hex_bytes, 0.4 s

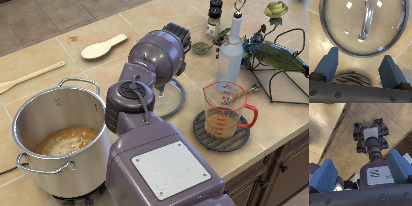R 335 383 508, 0 100 0, 98 0 -20, 94. L 26 800 850, -14 99 9, 58 1 82, 75. Camera 921, -1 73 68, 100 1 0

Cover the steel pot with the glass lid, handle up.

8008018008008008000007F180580D7F17FB7F9005
